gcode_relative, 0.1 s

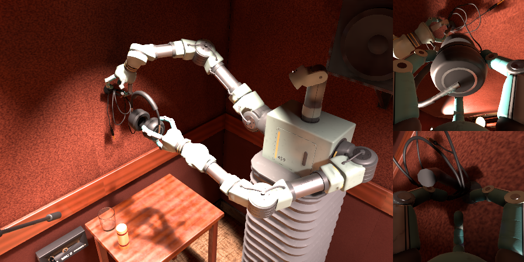R 361 -778 642, 17 -59 -79, 19 -77 62, 41, tips 0 -28 133, 25 14 133, -25 14 132. L 405 -459 590, 6 -100 5, 0 -5 -100, 81, tips 0 49 146, 42 -24 146, -43 -24 146. Camera 1081 485 1333, -58 -60 -55, -72 70 0

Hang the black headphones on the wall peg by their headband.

T1 G91 G1 X0.0 Y0.0 Z0.0 A0.0 B0.0 C0.0 S40.9
T2 G91 G1 X0.0 Y0.0 Z0.0 A0.0 B0.0 C0.0 S65.8
